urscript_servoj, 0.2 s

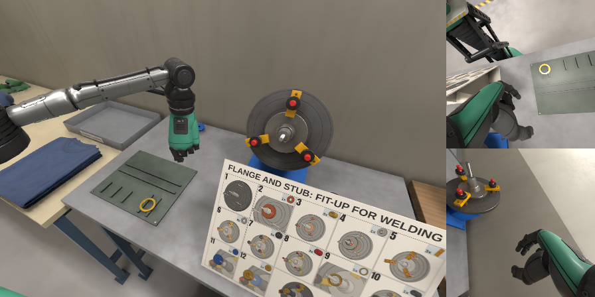R joints 53 114 -60 125 59 -1 7, 467 -409 335, 71 -17 -68, 63 60 50, 30, tips 15 24 124, 24 69 125, 6 69 125, -10 40 66, -21 39 59. L joints 85 51 -82 97 88 -98 -118, 481 245 200, 51 19 -84, 82 20 54, 44, tips 15 -6 124, 15 -87 125, 6 -43 74, -10 -40 66, -22 -39 60. Torso joints 367. Base. Head 14 40. Camera 94 20 567, 73 19 -66, 25 -97 -1
servoj([0.9279, 1.9959, -1.0546, 2.1867, 1.0314, -0.0171, 0.1151]) # right
rq_move(177) # right
set_thumb([0.015, 0.024, 0.124]) # right
set_index([0.024, 0.069, 0.125]) # right
set_middle([0.006, 0.069, 0.125]) # right
set_ring([-0.010, 0.040, 0.066]) # right
set_little([-0.021, 0.039, 0.059]) # right
servoj([1.4803, 0.8915, -1.4390, 1.7010, 1.5429, -1.7053, -2.0589]) # left
rq_move(138) # left
set_thumb([0.015, -0.006, 0.124]) # left
set_index([0.015, -0.087, 0.125]) # left
set_middle([0.006, -0.043, 0.074]) # left
set_ring([-0.010, -0.040, 0.066]) # left
set_little([-0.022, -0.039, 0.060]) # left
set_torso([0.367])
set_base([0.000, 0.000, 0.0000])
set_head([0.2477, 0.6957])

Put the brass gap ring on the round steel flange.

rq_move(175) # right
set_little([-0.021, 0.039, 0.060]) # right
servoj([1.4631, 0.8823, -1.4929, 1.6857, 1.5312, -1.8035, -2.1100]) # left
set_index([0.015, -0.088, 0.125]) # left
set_middle([0.006, -0.044, 0.074]) # left
set_ring([-0.010, -0.040, 0.067]) # left
set_little([-0.021, -0.040, 0.060]) # left
set_base([0.000, 0.000, -0.0005])
